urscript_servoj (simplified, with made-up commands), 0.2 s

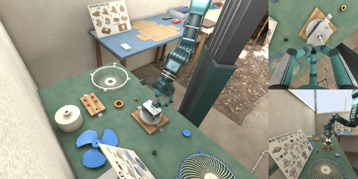R joints -68 0 118 -11 -79 -164, 227 314 938, 0 0 -100, -63 -78 0, 13, tips 0 -14 152, 13 7 152, -14 8 152. Torso joints 786. Base. Camera 342 790 1479, 2 -72 -69, -100 -7 5
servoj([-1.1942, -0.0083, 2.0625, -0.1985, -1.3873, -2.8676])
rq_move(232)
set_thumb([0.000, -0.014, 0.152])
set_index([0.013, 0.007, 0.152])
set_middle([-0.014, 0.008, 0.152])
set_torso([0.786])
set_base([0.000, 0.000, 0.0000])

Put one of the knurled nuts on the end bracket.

servoj([-1.1964, -0.0298, 2.0091, -0.2049, -1.3091, -2.8494])
rq_move(254)
set_thumb([0.000, -0.006, 0.148])
set_index([0.002, 0.001, 0.146])
set_middle([-0.003, 0.002, 0.147])
set_base([0.000, 0.000, -0.0001])
